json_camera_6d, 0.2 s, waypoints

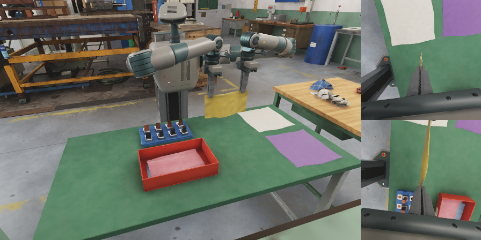R 156 -129 1038, 2 86 51, 27 49 -83, 2. L 336 -160 1081, 2 86 51, 27 48 -83, 2. Base. Camera 653, -3 -86 -51
{"right": {"position": [0.156, -0.129, 1.038], "rotation": [0.964, -0.155, 0.217, 0.266, 0.490, -0.830], "gripper": 0.002}, "left": {"position": [0.336, -0.160, 1.081], "rotation": [0.962, -0.156, 0.223, 0.271, 0.483, -0.833], "gripper": 0.002}, "base": [0.000, 0.000, 0.000]}

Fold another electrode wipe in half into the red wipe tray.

{"right": {"position": [0.146, -0.124, 1.030], "rotation": [0.964, -0.156, 0.217, 0.266, 0.490, -0.830], "gripper": 0.002}, "left": {"position": [0.326, -0.155, 1.073], "rotation": [0.962, -0.156, 0.224, 0.272, 0.483, -0.833], "gripper": 0.002}, "base": [0.000, 0.000, 0.000]}
